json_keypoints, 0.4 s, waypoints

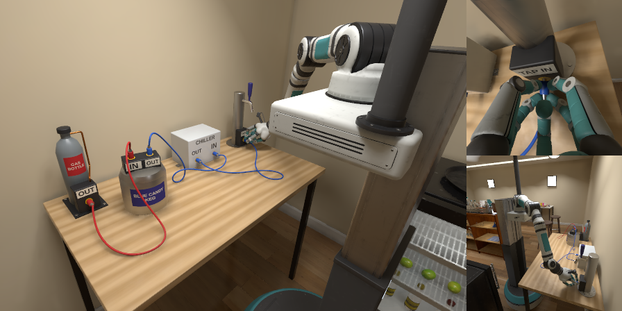R 676 -339 47, 69 26 -68, -57 -37 -73, 20, tips 0 -20 147, 20 -5 147, 4 12 145, 13 -17 93, -12 0 144. Base. Camera -162 668 606, 61 -65 -45, -71 -70 5
{"arm": {"points": [593.1, -370.8, 128.3, 687.4, -332.0, 62.0, 664.4, -347.0, 32.6], "thumb": [0.0, -19.9, 146.7], "index": [20.2, -5.5, 147.1], "middle": [4.1, 12.4, 144.8], "ring": [12.5, -17.3, 93.1], "little": [-11.9, 0.4, 144.2]}, "base": [0.0, 0.0, 0.000]}

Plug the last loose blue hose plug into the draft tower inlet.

{"arm": {"points": [614.2, -372.1, 136.6, 705.5, -335.7, 66.3, 689.7, -346.1, 45.9], "thumb": [0.0, -19.8, 146.7], "index": [19.6, -6.0, 147.1], "middle": [-2.1, -0.6, 137.4], "ring": [12.3, -17.1, 94.1], "little": [2.1, 2.9, 135.8]}, "base": [-0.1, 0.0, 0.000]}
